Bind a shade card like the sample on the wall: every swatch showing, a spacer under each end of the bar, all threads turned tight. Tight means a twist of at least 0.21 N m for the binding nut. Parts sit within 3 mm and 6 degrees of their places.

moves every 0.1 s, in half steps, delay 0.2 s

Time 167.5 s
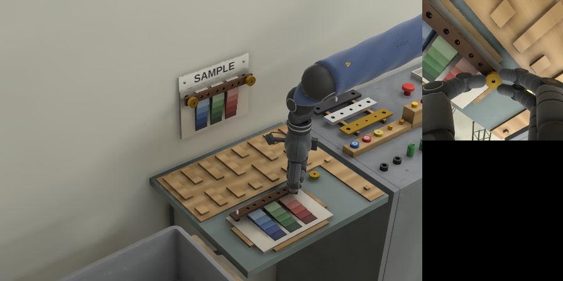C536 R560800617500600499527501596018t500478658i515518659m485519660e665678633

R499498497500598500500e498518517
R501498498500596500500
R501498498503596499500
R499498497501598498500e497518514
R499498497500596500500
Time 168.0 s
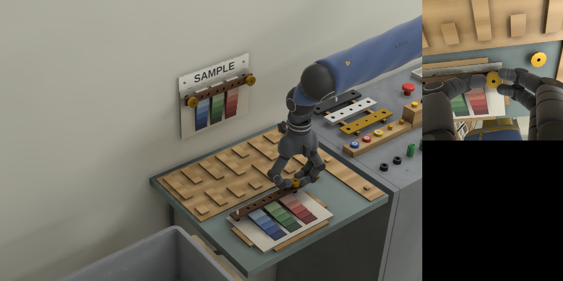C536 R560800618500600500593500536018t500478658i515518660m485518659e665683637

R499498497500592500500e501518516
R501498498500590500500e499506506
R499498497500588500500e500500500
R499498497500590500500
R501498498501594498500
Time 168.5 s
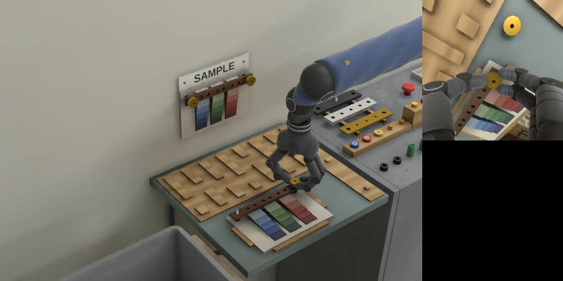C536 R560800618500600500586500450018t500478658i515518660m485518659e665686640

R501498498501596498500e498516513
R501498498500594500500
R500498496500592500500e502516514
R500498496500592500500
R500498496501594498500e498516513
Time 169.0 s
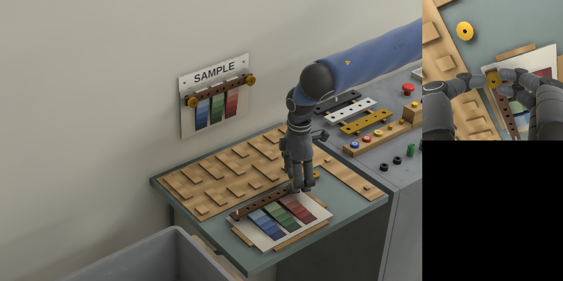C536 R560801618500600500515500401017t500478658i515518660m485518659e664689643

R499498497500594500500
R499498497500592500500e501516512
R502498496500592500500
R500498496501594498500
R500498496500594500500e499516511
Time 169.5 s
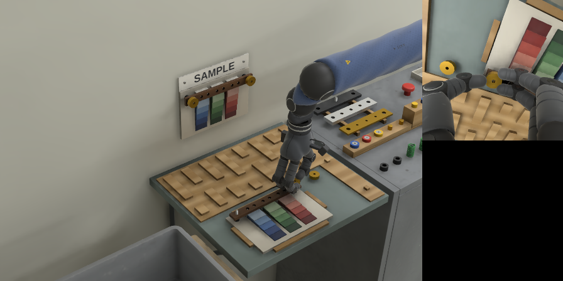C536 R560800618500600500433500426017t500478658i515518660m485518659e664693645

R500498496500592500500
R500496496500592500500e499516511
R499498497500594500500t500503499i500498499m500497499
R499498497500594500500t500501500i500499500m500499500e500514509
R499498497500592500500t500499500i500501500m500501500
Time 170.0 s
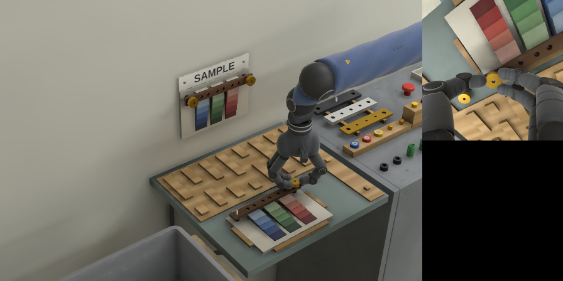C536 R560801617500600500401500515018t500478658i515518660m485518659e664698649

R499498497500544500500t500498500i500502500m500503500
R501498498500466500500t500497500i500504500m500504500
R501498498500420500500t500495500i500506500m500505500e504490493
R499498497500408500500i500507500m500505500
R499496497500406500500t500498500i500504500e502488492
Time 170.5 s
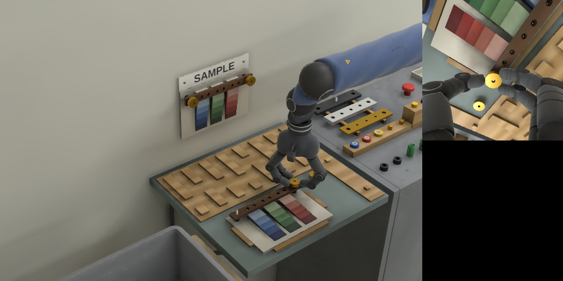C536 R560801618500600499405500532024t500475658i515521660m485521660e663699649

R501496498500406500500
R501496498502406501500
R499498497502408501500e504490493
R499498497500408500500
R499498497500408500500e502488492
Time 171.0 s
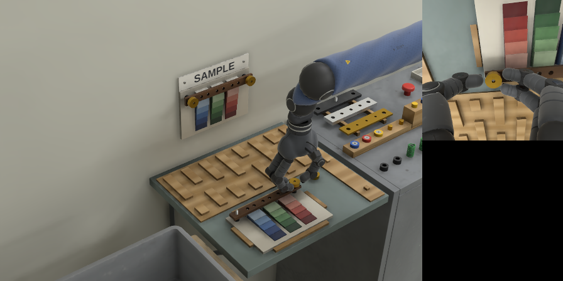C536 R560800618500600500416500446031t500472658i515526660m485526660e664695647

R499498497500408500500
R499496497500408500500e502488492
R499498497500408500500
R499496497500406500500e502488492
R499496497500406500500
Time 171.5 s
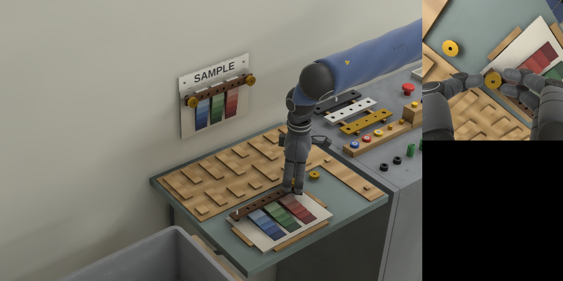C536 R560801618500600500488500401031t500472658i515526660m485526660e664691644

R499496497502406501500e503488490
R499498497502406501500
R499498497500404500500e503488490
R499498497500404500500
R500496496500404500500e504486488
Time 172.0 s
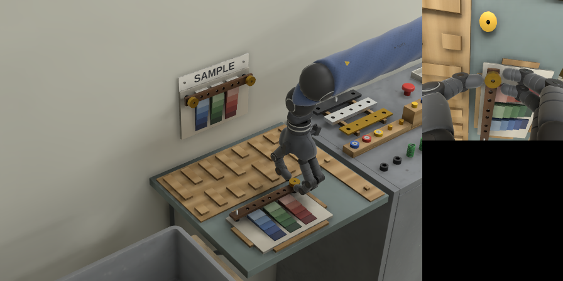C536 R559801618500600500571500430031t500472658i515526660m485526660e664687641

R502498496500404500500
R500498496500402500500e503486490
R499496497500402500500
R499496497500404500500e502484487
R500498496499404502500
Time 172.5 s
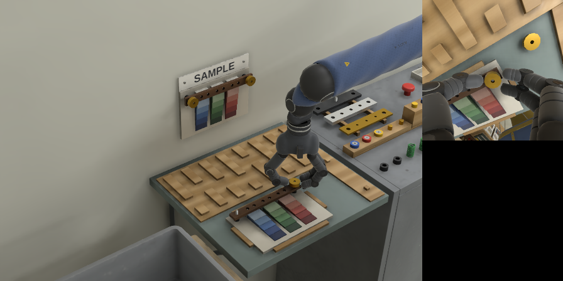C536 R560801618500600500599500515031t500472658i515526660m485526660e664683637

R502498496499404502500e504486487
R501496498500404500500
R499496497502404501500
R500496496500404500500e500486487
R502498496500404500500t500507500i500495500m500496500
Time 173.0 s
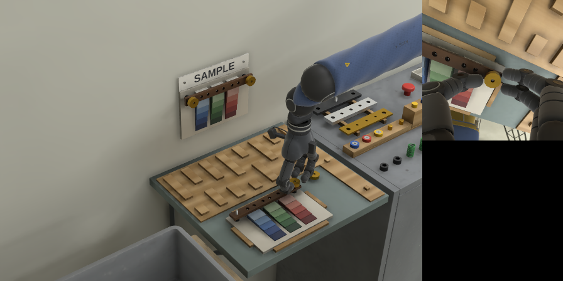C536 R560801617500600500548500588031t500472658i515526660m485526660e664678632

R501498498500404500500e501484485
R501498498500406500500i500495500m500496500
R499496497500436500500t500498500i500495500m500496500
R501496498500476500500i500495500m500496500
R500498500m500496500
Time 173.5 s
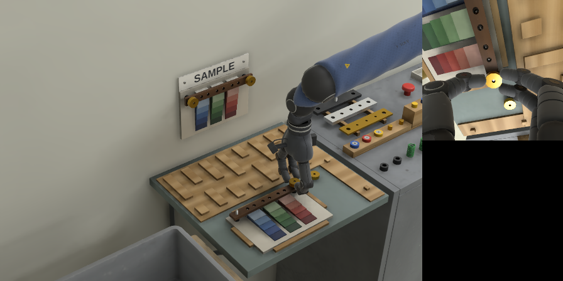C536 R560801617500600500462500593021t500478659i515521660m485522660e664673628

Rt500502499i500499499m500500499
R500498496500504500500t500504498i500499498m500499499
R500498496500532500500t500507497i500497497m500498498e501506507
R499498497500570500500t500509496i500493497m500494497
R499496497502590501500t500512495i500490496m500491496
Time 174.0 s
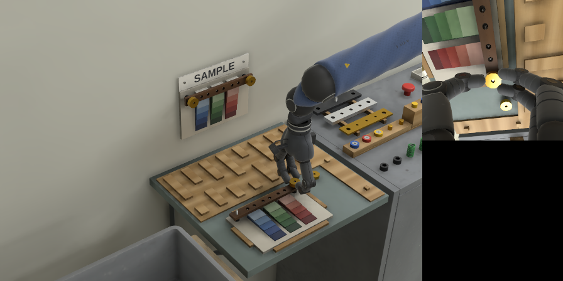C536 R560801617500600500462501592020t500477658i515518660m485519659e664673627

R498496499502594501500t500513494i500489495m500489495e502520519
R499496497500594500500t500514493i500488494m500488494
R499496497500594500500t500515492i500488493m500487493e502520519
R498498499500592500500t500517492i500485493m500484493
R499496497500592500500e502518519
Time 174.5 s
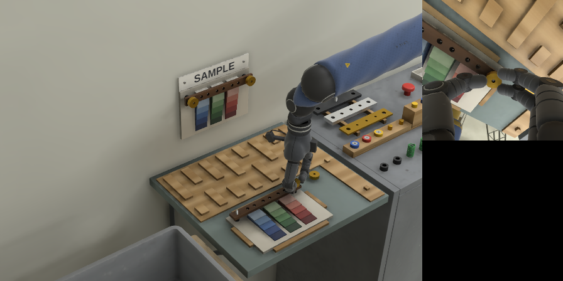C536 R560801617500600500544500590016t500479657i515517660m485519659e664677632

R499496497500594500500
R499498497500594500500e502520519
R499498497500594500500
R501498498502594501500
R501498498502594501500e501518516
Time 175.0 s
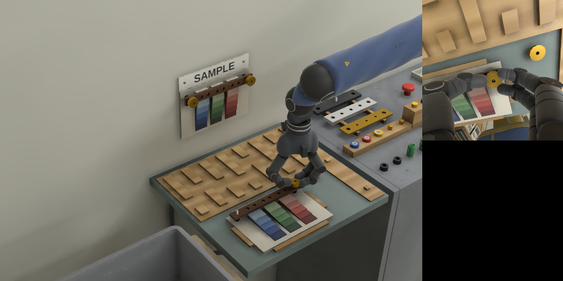C536 R559800618500600499598500522016t500480658i515517660m485519660e664681636

R501498498500592500500
R499498497500592500500e498516513
R499498497501594498500
R499498497501594498500
R499498497500594500500e500518513
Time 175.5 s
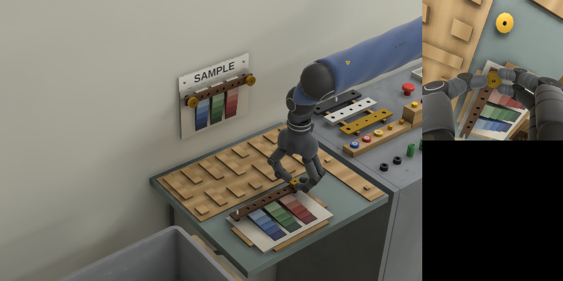C536 R559800618500600500578500438016t500480658i515517661m485519660e665686640

R502498496503594499500
R502498496503592499500t500516491i500485491m500484491
R499498497500592500500e500516513
R499498497500594500500
R500498496501594498500e496516512
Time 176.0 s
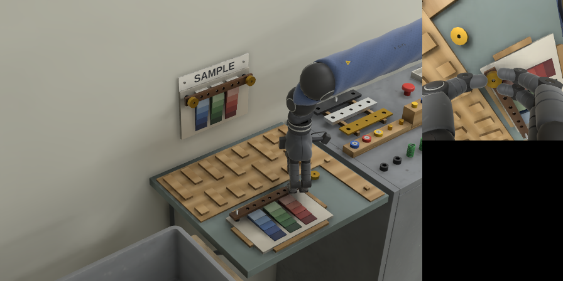C536 R560800618500600500500500400016t500480658i515517661m485519660e664691644

R502498496501594498500
R500498496501594498500e497514510
R500498496500594500500t500515492
R500498496500594500500i500486492m500486492e501516512
R499498497500594500500t500516492i500485492
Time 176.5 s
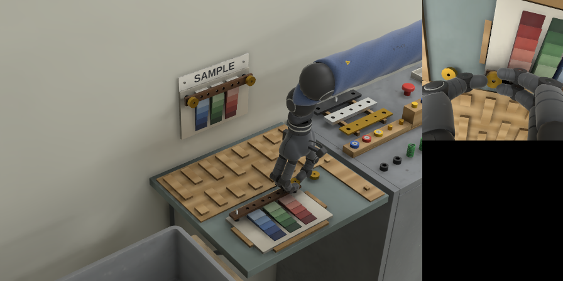C536 R560801618500600501422500437015t500480658i515517660m485517660e664694646

R499496497500590500500e502512510
R499496497499568502500i500486492e505496498
R499498497499544502500e509480487
R498496499499522502500
Rm500484491
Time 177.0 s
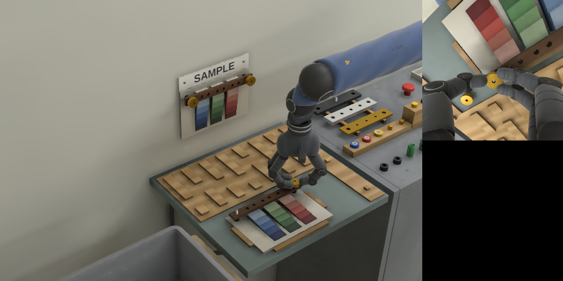C536 R560801617501600500400501507015t500479658i515516660m485518660e663695647

hold
hold
R498496499502518501500e504488491
R498496499502534501500e506476483
R498496499500538500500
R498496499499532502500e506502501
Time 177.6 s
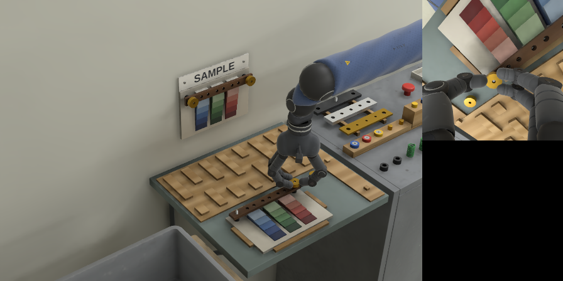C536 R560801617501600500401501516015t500479658i515516660m485518660e664692644

R499498502501520503500
hold
R499496502
hold
Rt500512494i500491494m500486493
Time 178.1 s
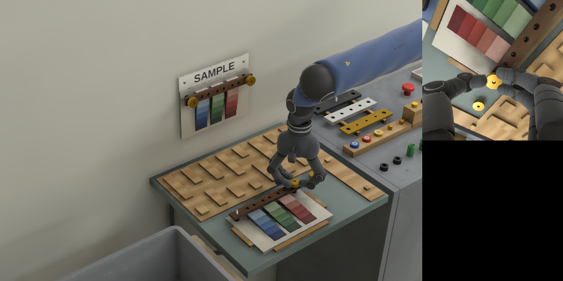C536 R560801617500600500407500537015t500479658i515515660m485520660e664690643

Rt500504498i500497498m500495498
Rt500499500i500501500m500501500
Rt500498500i500502500m500502500
Rt500497500i500504500m500503500
R501498503500502500500t500497500i500505500m500504500
Rt500493501i500512499m500506500
R501498498t500493501i500512499m500504500
Rt500496500i500509499
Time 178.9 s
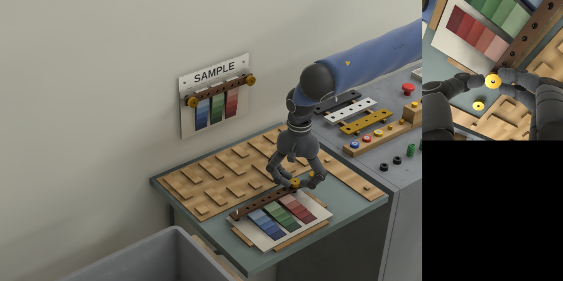C536 R560800617500600500408500538024t500475658i515519661m485523660e664690643

Rt500501500i500502500
hold
Ri500498501
hold
Ri500499500
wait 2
R499496497
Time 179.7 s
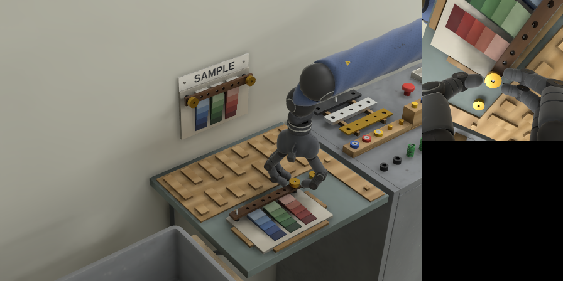C536 R560801618500600500408500538033t500471659i515527660m485527660e664690643

R499494497
R499492497
R501492498
R502492496
R500490496
R499490497
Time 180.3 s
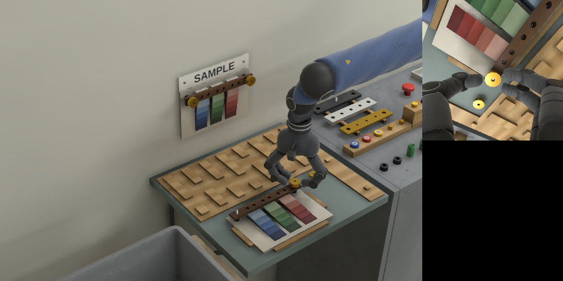C536 R560799618500600500408500538033t500471659i515527660m485527660e665689642

R501488498500496500500
R503488499500482500500
R502486501500464500500e509492496
R504488502500454500500e510490494
R507488504500450500500e512492495
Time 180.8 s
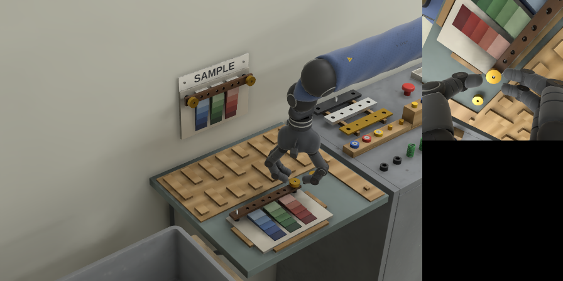C536 R560797618500600500404500529033t500471659i515527660m485527660e665688642

R508490506500446500500e513494496
R509492509500442500500e513494496
R510494512500438500500e513494496
R512494513500434500500e515494496
R513498511500432500500e515496496
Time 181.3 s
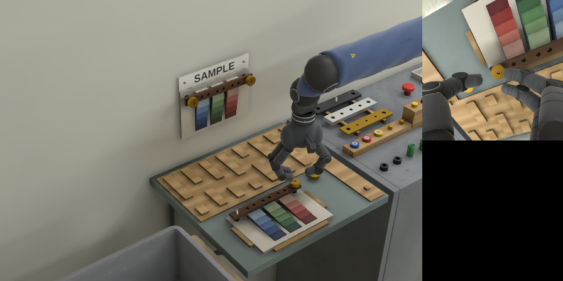C536 R562795620500600500403500478033t500471659i515527660m485527660e669685640

R514500512500430500500e514496498
R513500513502428501500e514496498
R513502513502428501500e515496496
R514504512500426500500e513498496
R515502514501424498500e513498497
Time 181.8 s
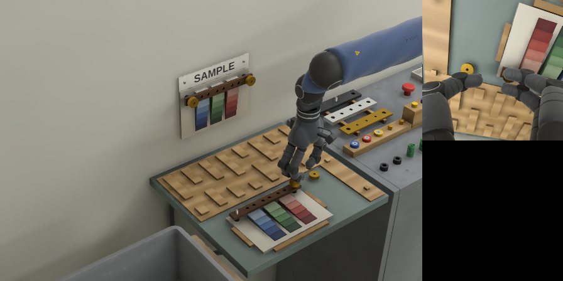C536 R566795625500600500438500422033t500471659i515527660m485527660e673683638

R513502513500424500500e513496497
R513504511500424500500e513496496
R511504510502422501500e513518515
R513504511502422501500e513528524
R513506511500424500500e512514513
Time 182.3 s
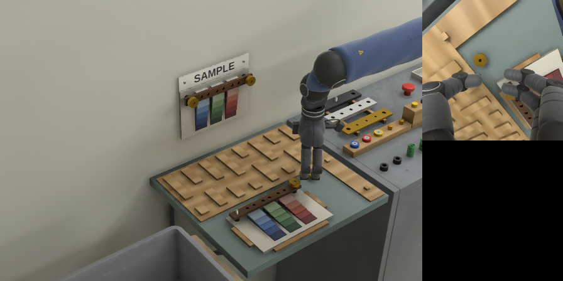C536 R570797629500600500506500400033t500471659i515527660m485527660e677681636

R509504509500426500500e507500499
R508502506502426501500e506496496
R508504506502428501500e508502502
R508504506500430500500e508524520
R508504506500432500500e507528521
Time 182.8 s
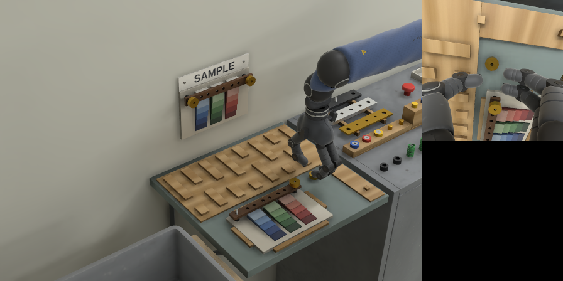C536 R572799632500600500570500429033t500471659i515527660m485527660e680683638

R506502505500436500500e507512508
R505500503502438501500e505500498
R504500502502440501500
R505500503500444500500
R505500503500450500500
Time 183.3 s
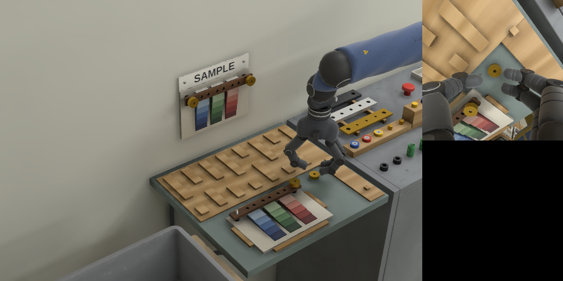C536 R574800634500600500599500484033t500471659i515527660m485527660e682686640

R504500502500454500500e502508505
R502500501500466500500e502518514
R501500498500480500500e503522517
R501498498502490501500
hold
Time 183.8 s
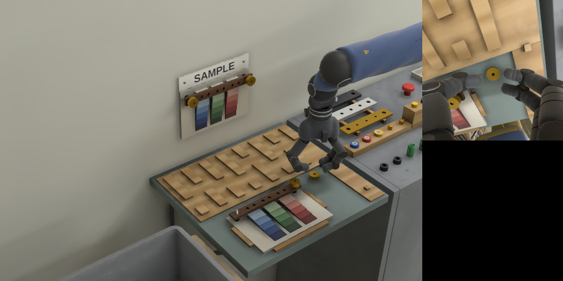C536 R575801635500600499597500525033t500471659i515527660m485527660e683687641

hold
hold
R499510497
R499522497
R499522497
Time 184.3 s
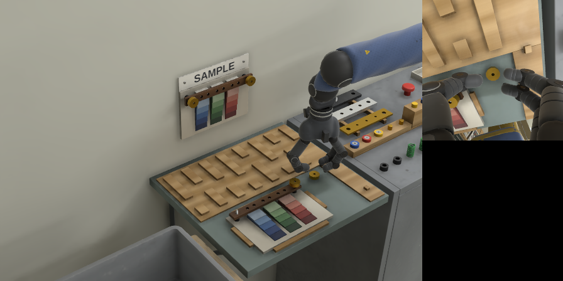C536 R575801635499600500596501528033t500471659i515527660m485527660e683688642

R499514497
R500508496
hold
hold
Rt500504500i500496500m500495500
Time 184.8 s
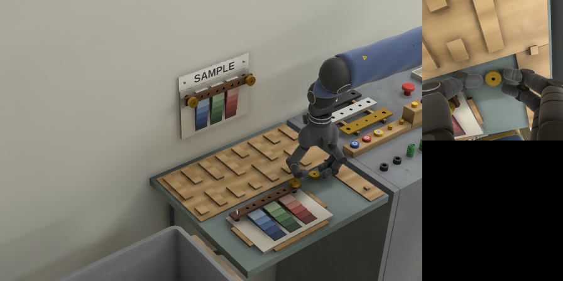C536 R575806635499600500596500528033t500471659i515527660m485527660e682691644

R499498497t500511500i500489500
Rm500495500
Rt500503500i500495500m500495500
Rt500495500i500500499m500495500
Rt500497499i500498499m500499499
Rt500502498i500496498m500498498
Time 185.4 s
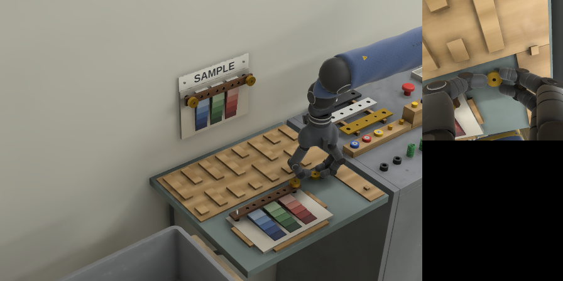C536 R575806635499600500596501528018t500480659i515520661m485521660e682691644

Rt500507497i500493498m500496498
Rt500508496i500492497m500494497
Rt500505498i500494498m500496499
Rt500506498
Rm500496498
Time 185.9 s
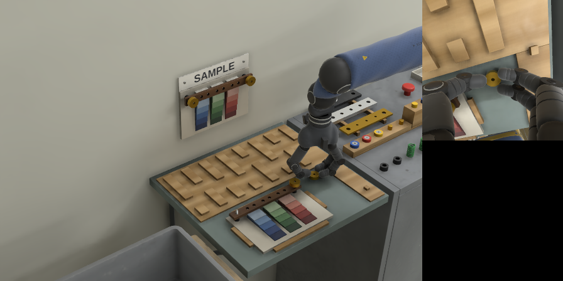C536 R575806635499600500596501527017t500478658i515518660m485519659e682691644

hold
hold
R501484498
R499466497
R495444493500496500500
R487428485501490498500
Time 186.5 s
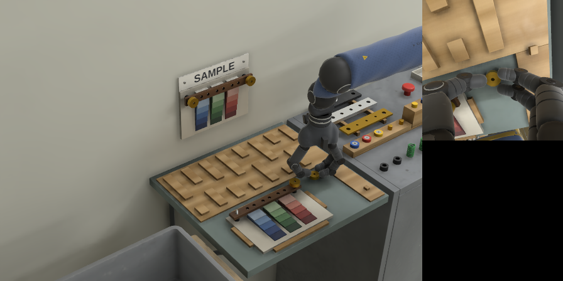C536 R575805635499600500596501527017t500478659i515517660m485519660e682691644

R463440466501472498500t500507496i500494497m500495498e467462472
R438464444500454500500i500493497m500494498e438464471
R423482435500440500500t500508495i500492496m500493497e426470474
R424494433500434500500e420478476
R425500431500428500500e420482476
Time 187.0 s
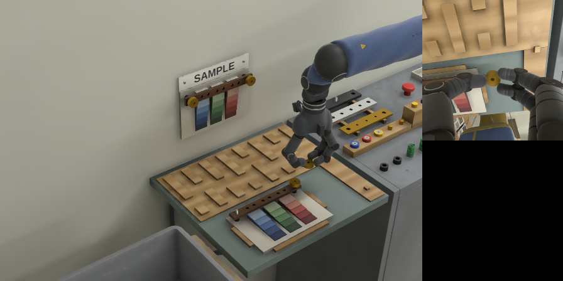C536 R567792628500600500588500547017t500478659i515517660m485519660e676682637

R425498431499424502500e422482472
R423498430499422502500
R423498430499420502500
R423500430499422502500
R425500431499426502500e423486457
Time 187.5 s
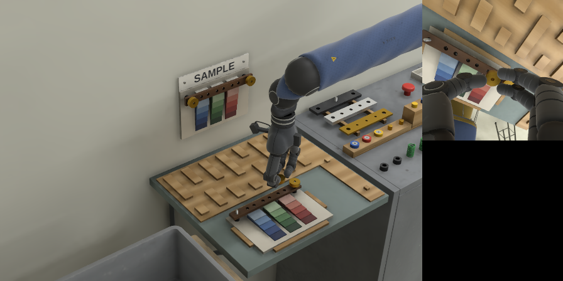C536 R546791610500600500538499593017t500478659i515517660m485518660e653675627

R428498437499430502500e429486453
R438496445499438502500e440490459
R456496458499450502500
R471498472499462502500
R485498486499480502500
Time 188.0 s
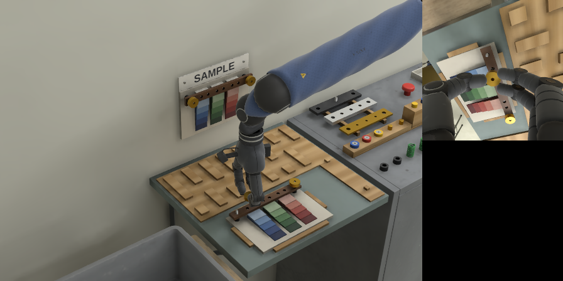C536 R527792593501600500470500596017t500478659i515517660m485518660e632670614

hold
hold
hold
R492504494
R486512493
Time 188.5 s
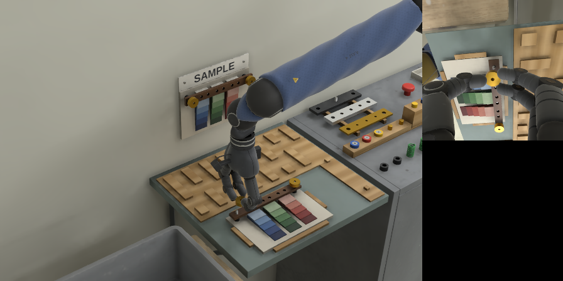C536 R523792589500600500454500589017t500478659i515517660m485518660e628669611

R487514494
R493512496
R497508496
R500506496
R500506496
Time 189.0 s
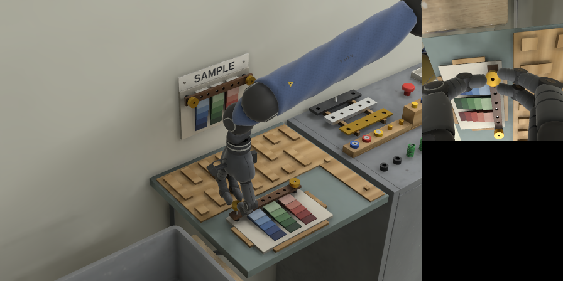C536 R520795589500600500454500589017t500478659i515517660m485518660e625671612

R499506497t500506497i500494497m500496498
R499506497
R501506498
hold
R501500498
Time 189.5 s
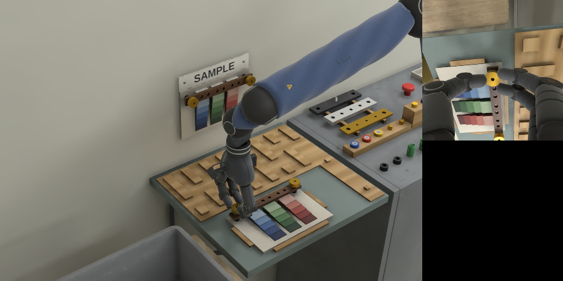C536 R520797589500600500454500589017t500478659i515517660m485519660e624672613

Rt500507496i500493496m500495497
Rt500508496i500492496m500494497
R499500497500506500500
R499500497500542500500t500507496i500493496
R499500497500580500500t500506497m500495498
R501500498500596500500e493526528
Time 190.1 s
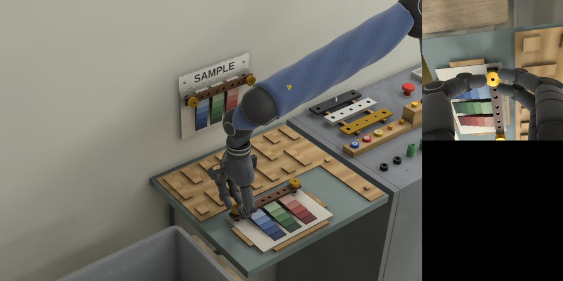C536 R520798589500600499459500591017t500479658i515517660m485519660e624672613

R501500498501598498500i500494497m500496498
R501500498501600498500
R499500497500600500500
R499500497502600501500e493530528
R501500498500600500500
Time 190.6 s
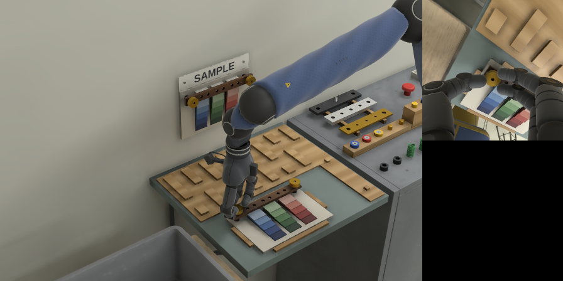C536 R520798589500600499547500588017t500478658i515517660m485519660e623679620

R501500498500598500500
R501500498501598498500e490526520
R501500498501596498500
R499500497500596500500
R501500498500594500500e493526519
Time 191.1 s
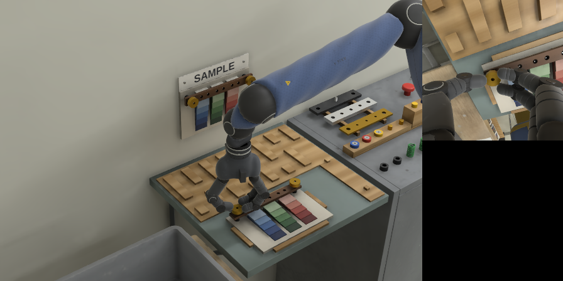C536 R520798589500600500599500514017t500478658i515517660m485519660e622686627

R501500498500594500500t500505498
R502500496501594498500
R502500496501594498500e490524515
R500502496500596500500
R500502496500594500500e494526517
